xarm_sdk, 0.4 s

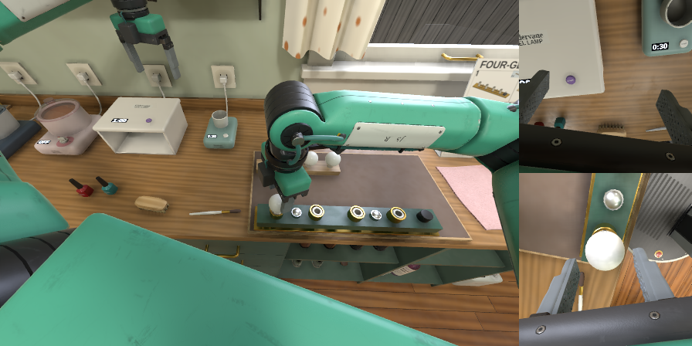R 350 56 997, 1 0 -100, -78 -63 0, 55. L 555 468 1119, 0 0 -100, 0 -100 0, 110. Base. Camera 126 27 1366, 58 20 -79, 32 -95 0
right.set_servo_cartesian([350.4, 56.1, 997.5, -179.9, -0.3, -50.9])
right.set_gripper_position(426)
left.set_servo_cartesian([555.3, 468.5, 1119.0, 179.9, 0.1, 0.0])
left.set_gripper_position(850)
base.move(0.0, 0.0, 0.0)

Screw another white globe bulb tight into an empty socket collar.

right.set_servo_cartesian([384.8, 58.9, 1018.2, -179.8, -0.3, -21.0])
right.set_gripper_position(445)
left.set_servo_cartesian([555.5, 468.5, 1119.0, 180.0, 0.2, 0.0])
